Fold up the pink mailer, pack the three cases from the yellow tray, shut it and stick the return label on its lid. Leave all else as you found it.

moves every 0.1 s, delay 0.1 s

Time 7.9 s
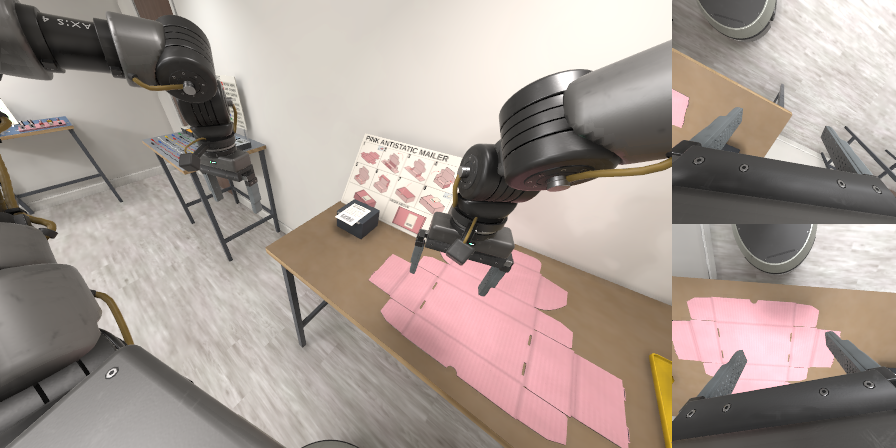C538 R554583319500600500409500541110e582480269 L443572365500600500409500541110e400492320 E525539

hold
R500499500 L500498500
R500495500e500495500 L500495500e500495500
R500490500e500490500 L500490500e500490500
R500485499e500485500 L500485499e500485500
R500481499e500481500 L500481499e500481500
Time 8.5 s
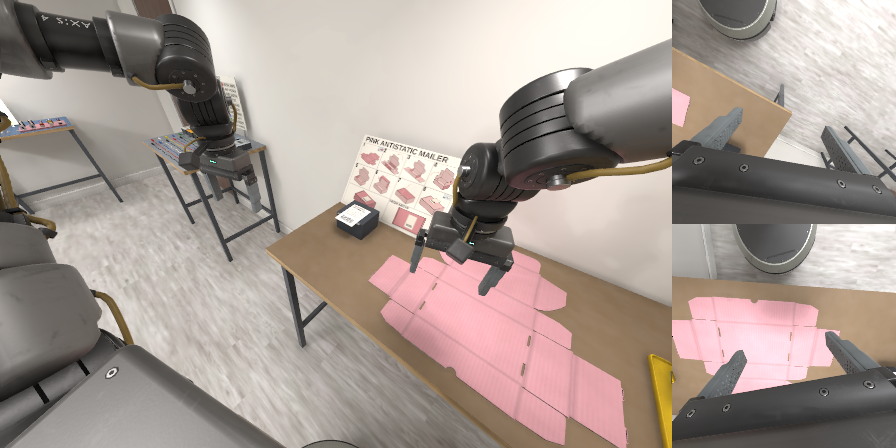C538 R553583319500600500409500541110e582480269 L443572365500600500409500541110e400491320 E525539

R500476500e500477499 L500476500e500477500
R501472500e500475498 L500472500e501475499
R501474500e500476498 L500473500e501476499
R500477499e500478499 L501476500e501477499
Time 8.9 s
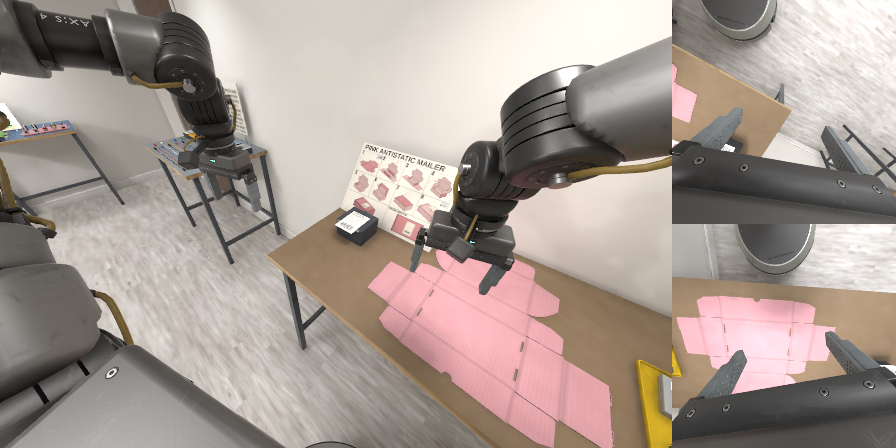C538 R554582319500600500409500541110e582480268 L442571365500600500409500541110e400491320 E525539

R500478500e500479500 L501479500e500478500
R500478500e500479500 L500479500e500479500
R500479500e500478500 L500479500e499479500
R500479499e500478500 L500478499e500478500
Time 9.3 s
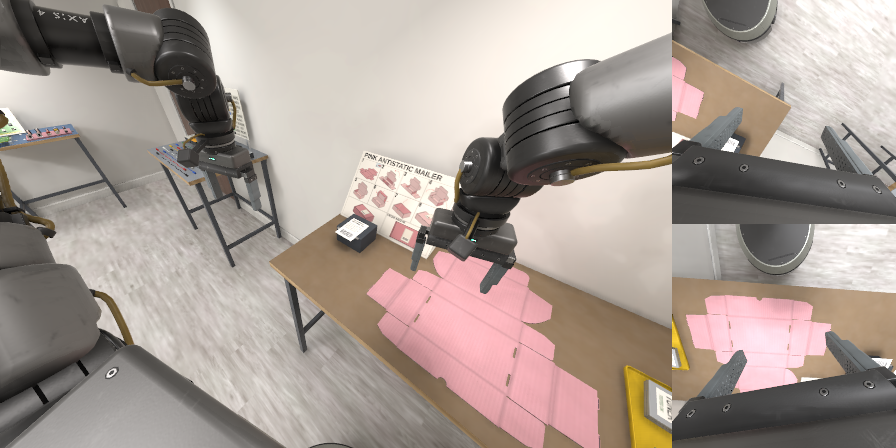C538 R554581320500600500409500541110e582480268 L443570365500600500409500541110e400491320 E525539

R500479499e500478501 L500479499e500478500
R500478500e500478500 L500478500e500478500
R500479500e500479500 L500479500e500479500
R500479500e500479500 L500479500e500479500
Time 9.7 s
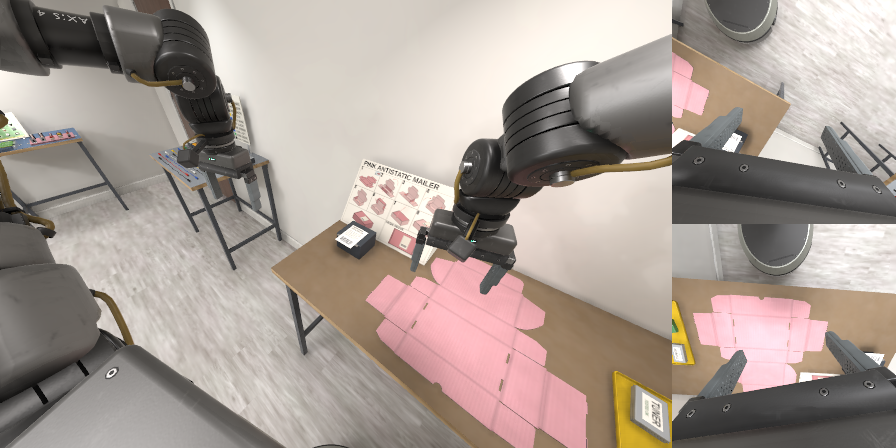C538 R553582319500600500409500541110e582480268 L443570365500600500409500541110e400491320 E525539

R500478500e500478500 L500478500e500479500
R500478500e500478500 L500478500e500478500
R500478500e500478500 L500478499e500478500
R500478500e500478500 L500478499e500478500
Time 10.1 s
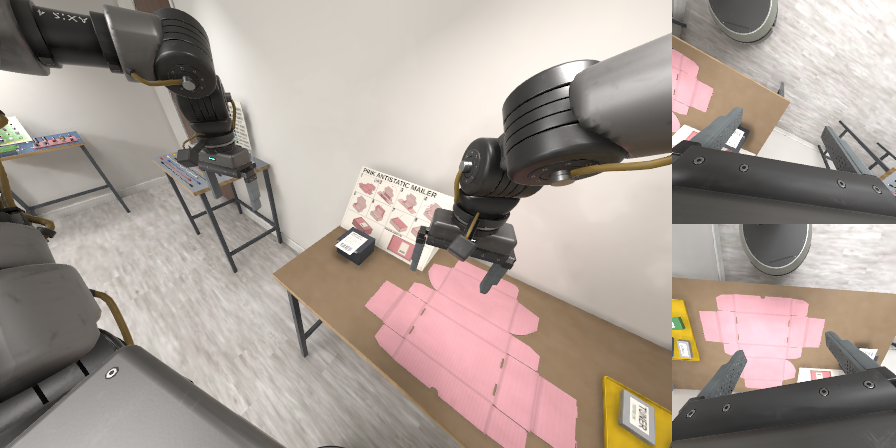C538 R553582319500600500409500541110e582480268 L443570365500600500409500541110e400491320 E525539

R501478500e500478500 L500478500e500478500
R501478500e501478500 L500478500e500478501
R500478499e501478500 L500478500e500478500
R500478499e500478500 L500478500e500478500
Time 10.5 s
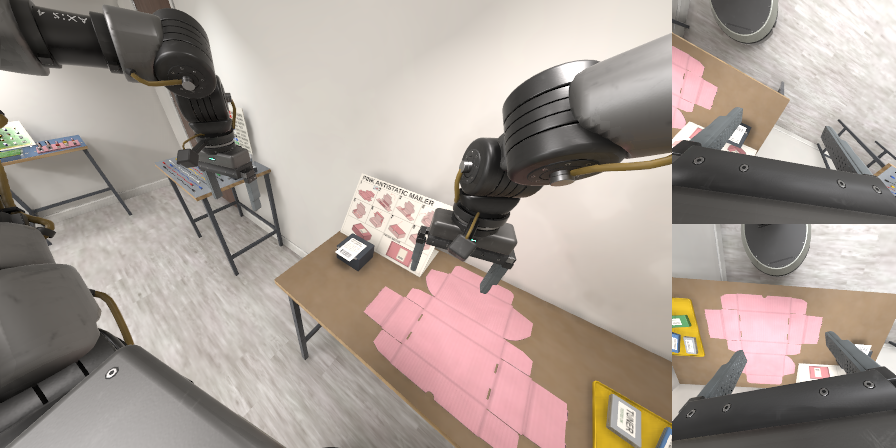C538 R554582320500600500409500541110e582480268 L443570365500600500409500541110e400491320 E525539

R500478500e500478500 L500477500e500478500
R500479500e500479501 L500478499e500479501
R500479500e500478501 L501479500e500479501
R500481500e500479502 L501481500e500479501
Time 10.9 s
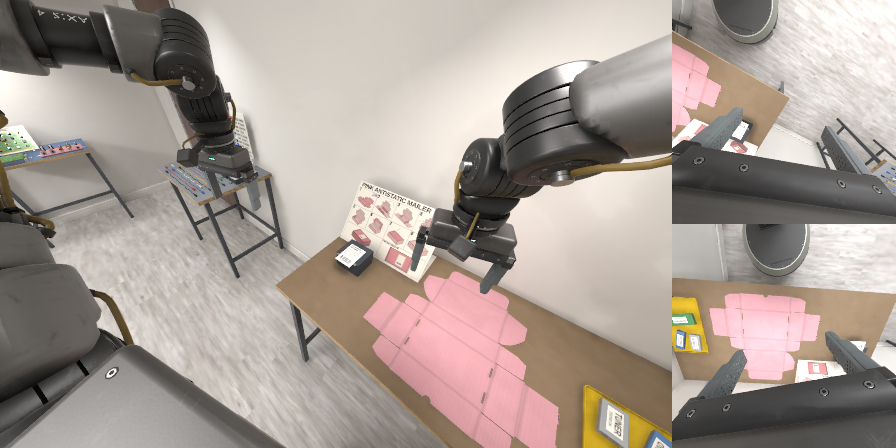C538 R554582320500600500409500541110e582479268 L442570365500600500409500541110e400490320 E525539

R500485500e500481503 L500485500e499482502
R500490500e500487502 L500490500e499488501
R500495500e500494501 L500495500
hold
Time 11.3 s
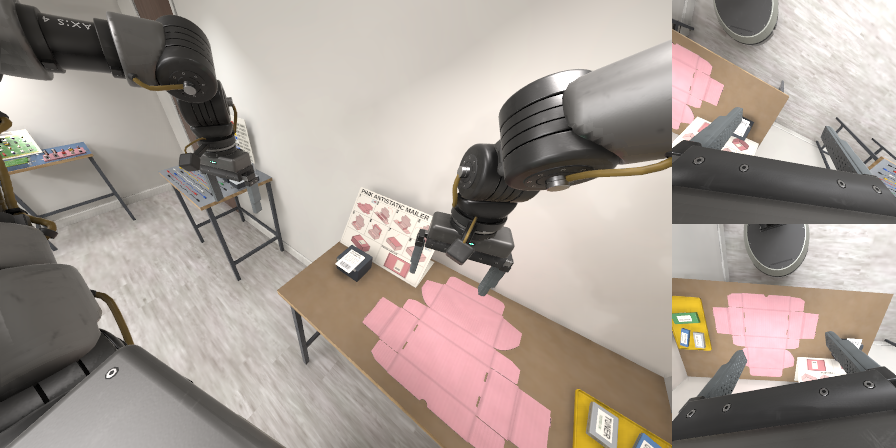C538 R553584320500600500409500541110e582481269 L443572365500600500409500541110e400492321 E525539

hold
hold
B498500503
B489500516
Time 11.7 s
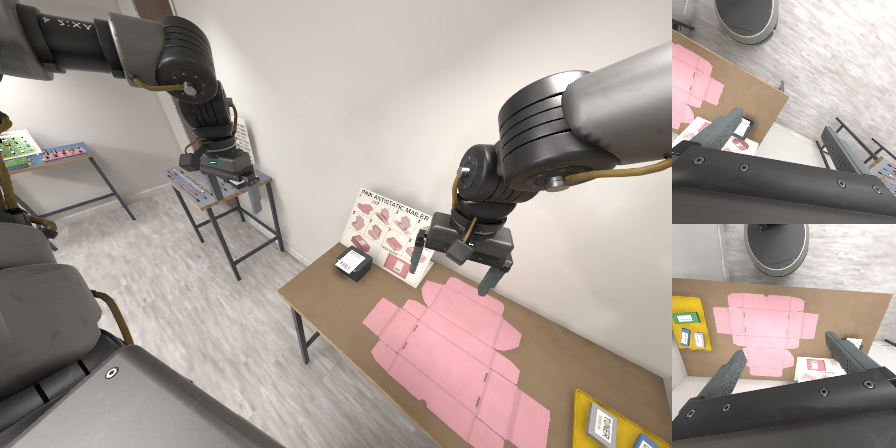C538 R553584320500600500409500541110e582481269 L443572365500600500409500541110e400492320 E525539

B478499532
L495498495 B471499543
R493496494 B472499540
B481500526
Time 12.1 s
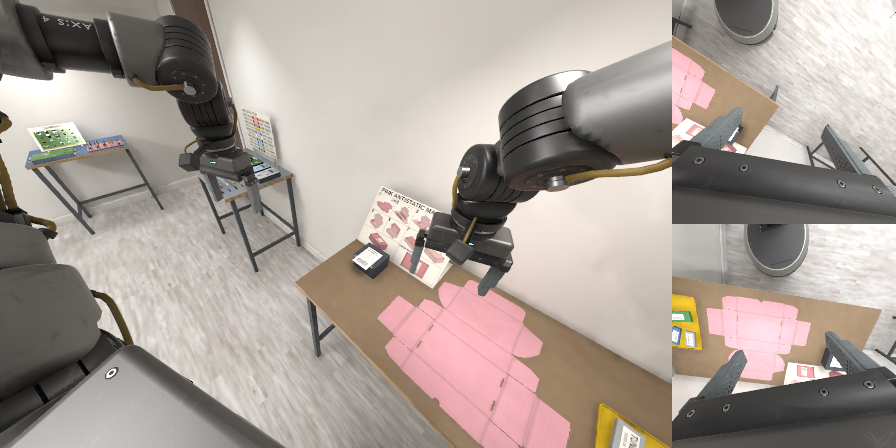C538 R553584319499600500409499541110e581480268 L442572365500600499409500541110e398491319 E525539

B493500510
R511504507 L511502508
B500500500
B498500503
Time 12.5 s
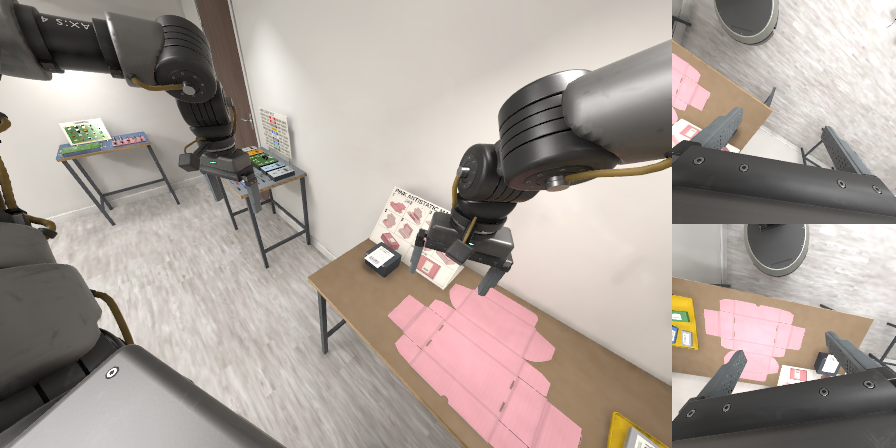C538 R554583320500600500409500541110e582480269 L443572365500600500409500541110e399492320 E525539

B496500505
B495500507
B494500509
B494500510
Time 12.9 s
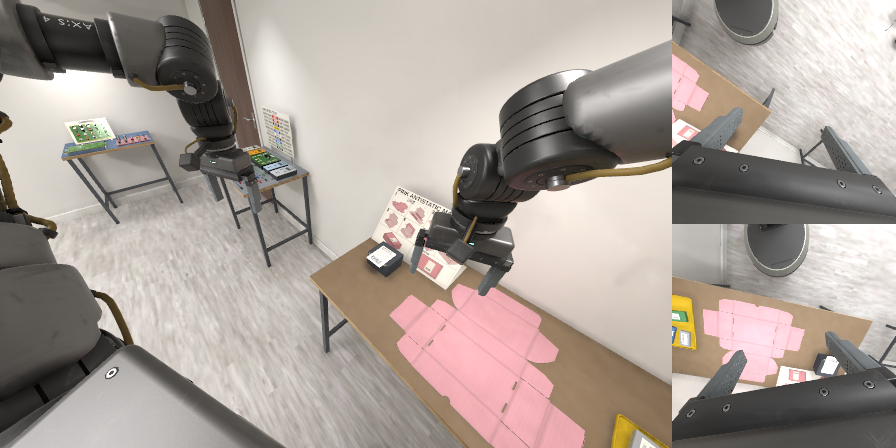C537 R554583320500600500409500541110e583481270 L443572365500600500409500541110e401492322 E525539

B494500510
R504502503 B493500510
B492500511
B491500513
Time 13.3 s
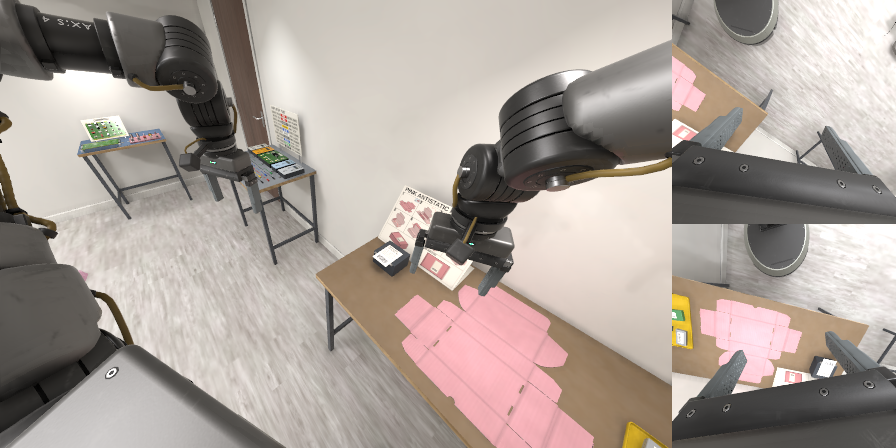C538 R553584319500600500409500541110e581480268 L442572365500600500409500541110e399492320 E525539

B490500514
B490500514
B490500514
B490500515
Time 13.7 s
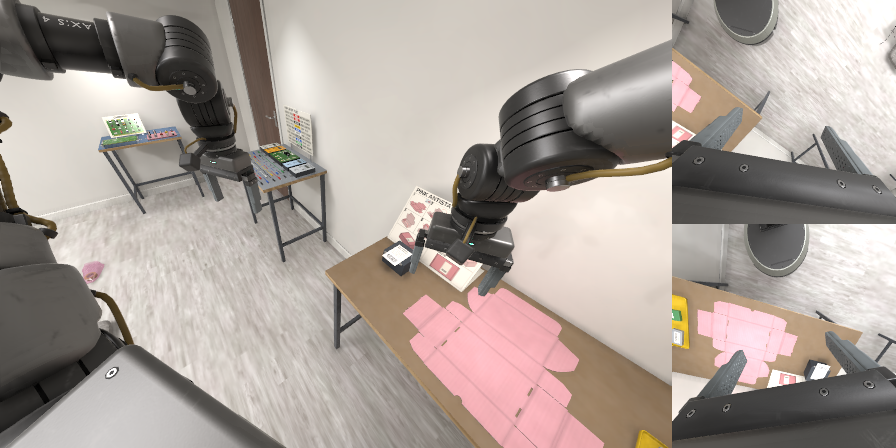C538 R554583320500600500409500541110e583481269 L443572365500600500409500541110e401492322 E525539

B490500516
B489500516
B489500516
B489500516
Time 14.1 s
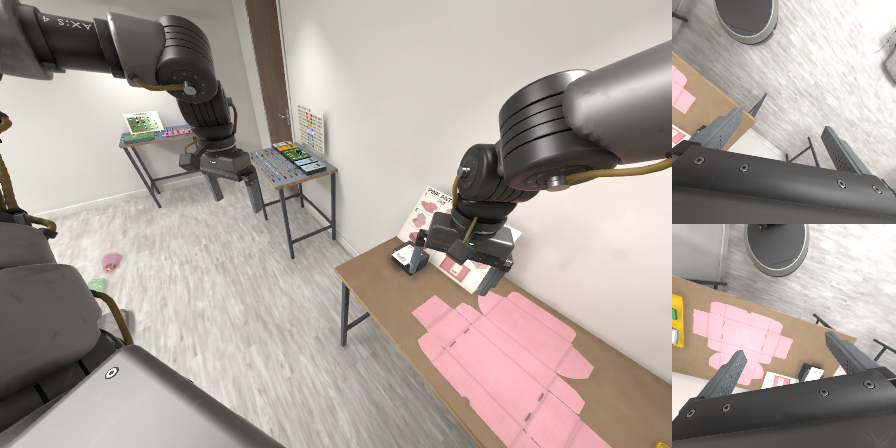C538 R553584319500600500409500541110e582480269 L443572365500600500409500541110e400492321 E525539

B489500515
B490500515
B490500515
B490500514
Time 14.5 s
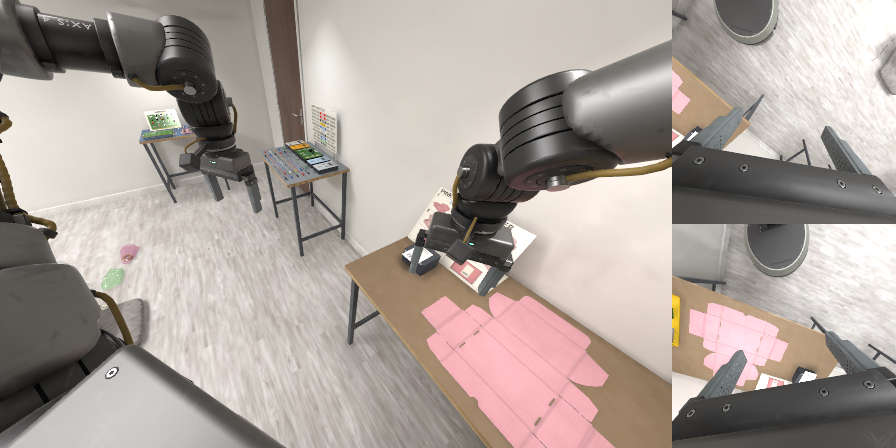C538 R554583320500600500409500541110e583480269 L443572365500600500409500541110e400492322 E525539

B491500513
B491500513
B492500512
B492500511
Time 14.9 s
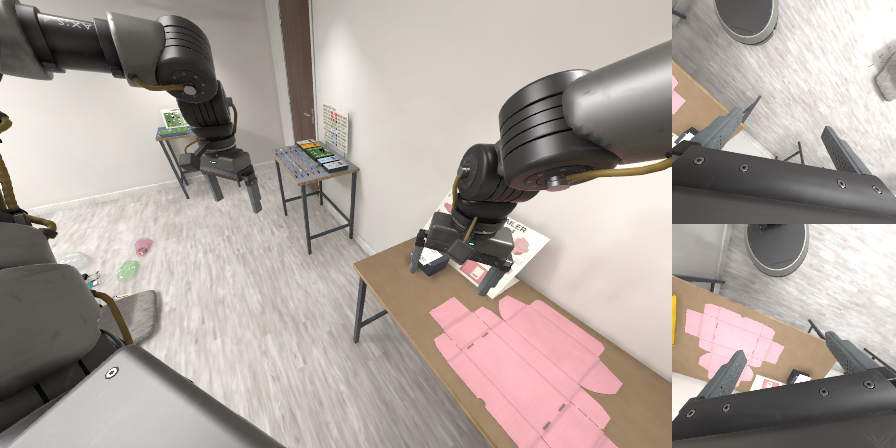C538 R554583320500600500409500541110e583480269 L443572365500600500409500541110e401492321 E525539

L501500500 B493500510
B494500509
B495500507
B496500506
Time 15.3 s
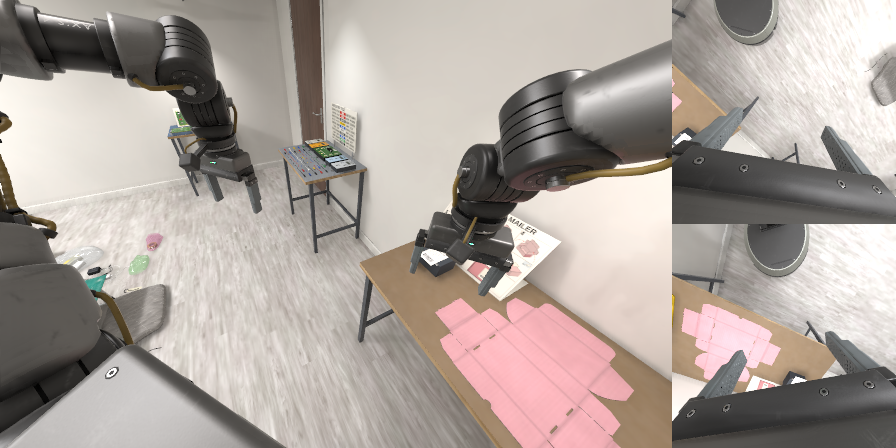C538 R554583320500600500409500541110e582480269 L443572365500600500409500541110e400492321 E525539

B496500505
B497500504
hold
hold
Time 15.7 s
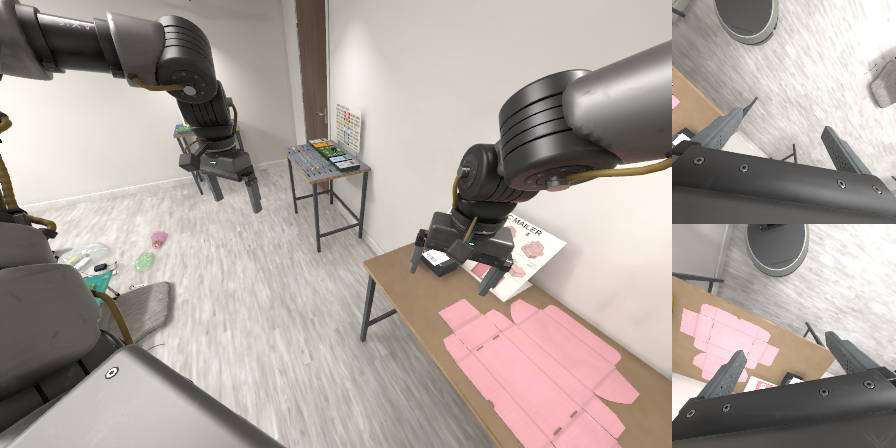C538 R554583320500600500409500541110e582480269 L443572365500600500409500541110e400492321 E525539

hold
hold
hold
hold
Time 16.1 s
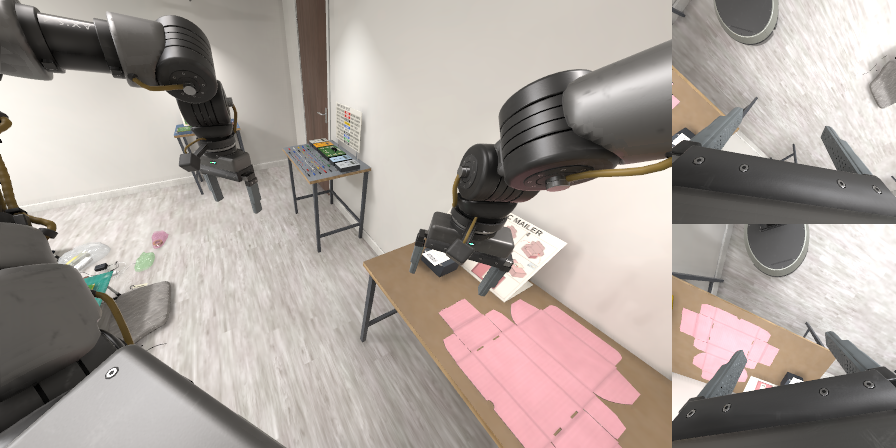C538 R553584319500600500409500541110e582480269 L443572365500600500409500541110e399492320 E525539

hold
hold
hold
hold
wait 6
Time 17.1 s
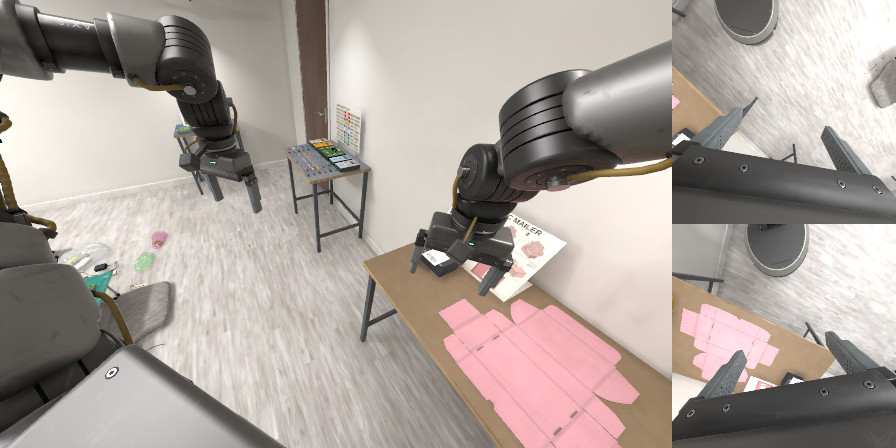C538 R554583320500600500409500541110e582480269 L443572365500600500409500541110e400492320 E525539

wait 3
B505500504
B515500513
B528501525
L500502505 B540501535
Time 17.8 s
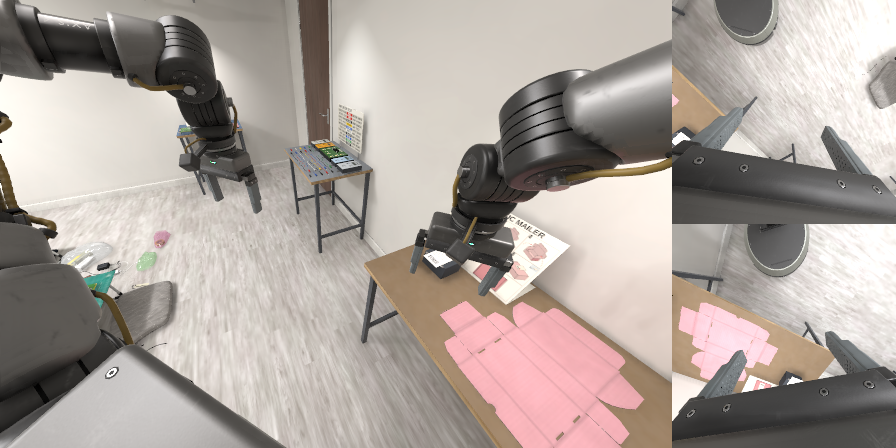C537 R554583320500600501409500541110e582481271 L443572365500600500409500541110e400492322 E525539

B550502541
R500502506 B556502548
L500502503 B560503552
B562503554
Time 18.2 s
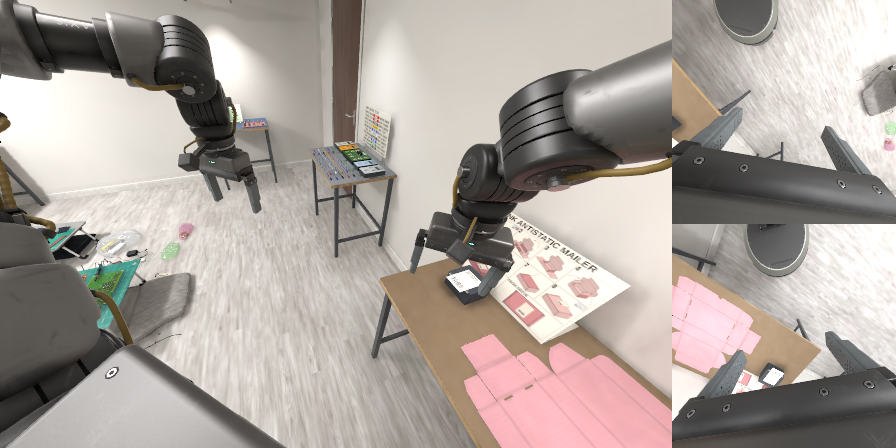C538 R553584320500600500409500541110e582480269 L442572365500600500409500541110e399492320 E525539

B562503553
B558503550
B551502544
B543502536
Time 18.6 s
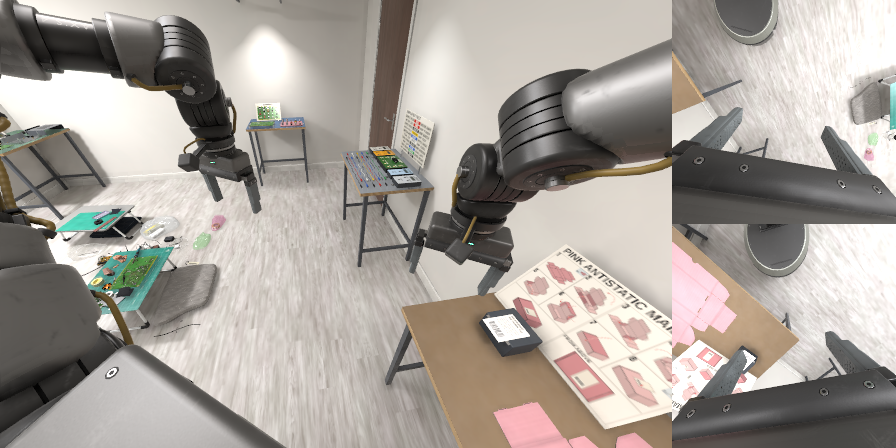C538 R553583319500600500409500541110e582480269 L442572365500600500409500541110e399492320 E525539

B533501528
B519501516
R500498494 L500497494
B501500496
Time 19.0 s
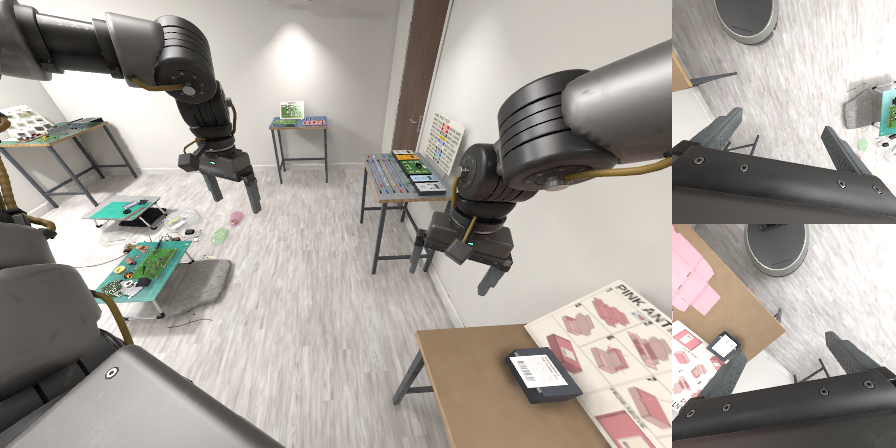C538 R553584319500600499409500541110e582480268 L442573365500600499409500541110e399492319 E525539

B499500487
B499500479
R502501502 L503501503 B500500470
B500500461
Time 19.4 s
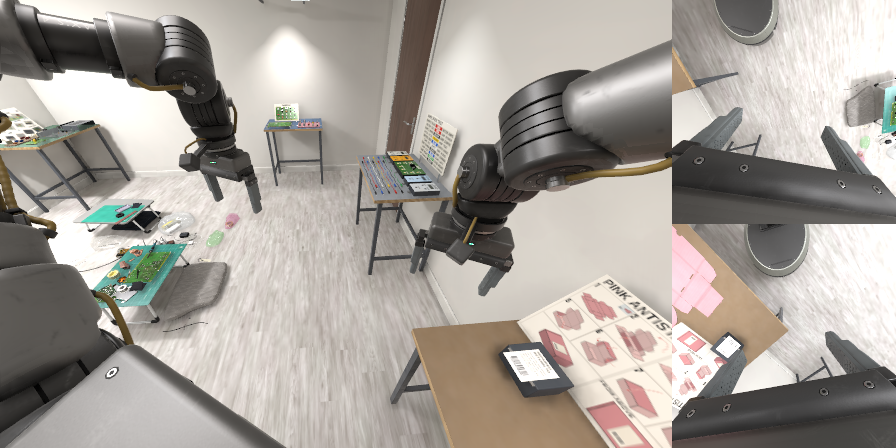C537 R554583320500600500409500541110e582481270 L443572365500600500409500541110e400492321 E525539

B500500453
B500500445
R502499497 L502498497 B500500440
B500500435
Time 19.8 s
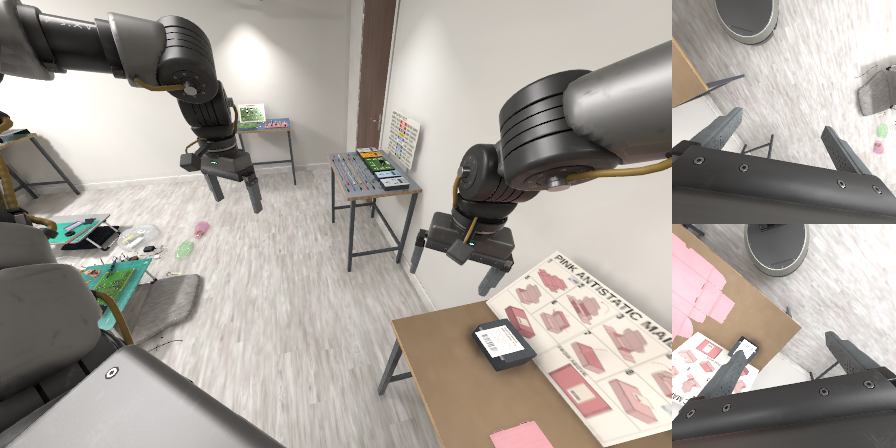C538 R554584319500600500409500541110e582480268 L443572365500600500409500541110e400492320 E525539

R501500499 B500500430
B500500424
B500500421
R501500499 B500500420
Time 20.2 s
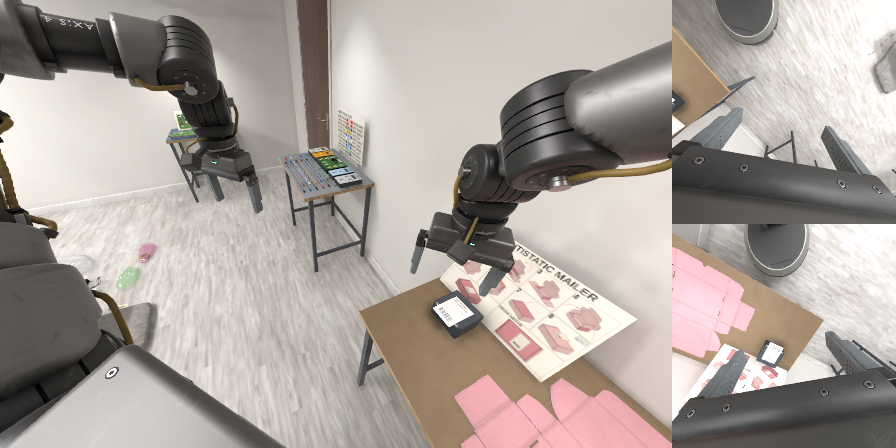C538 R554584319500600500409500541110e582480269 L443572365500600500409500541110e400492320 E525539

B500500420
L501499499 B500500418
B500500419
B500500421
